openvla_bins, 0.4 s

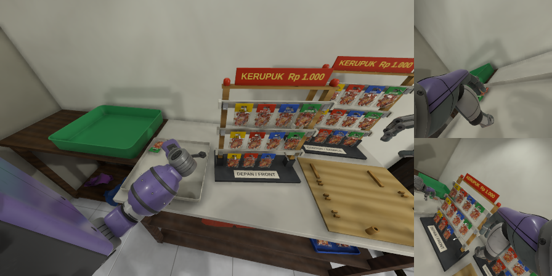R 462 16 334, -20 45 87, -44 -83 33, 30, tips 15 24 124, 21 69 125, 3 69 125, -12 70 121. L -154 73 647, -19 44 88, 51 81 -29, 56, tips 15 -11 125, 24 -82 126, 6 -82 125, -10 -40 66. Base. Head 29 40. Camera 1271, 0 -76 -64

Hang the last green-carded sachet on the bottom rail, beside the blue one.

128 128 128 128 128 128 80 128 128 128 128 128 128 128 128 128 128 128 128 63 104 162 116 117 38 151 128 128 128 128 128 128 128 128 128 128 128 128 128 128 128 128 128
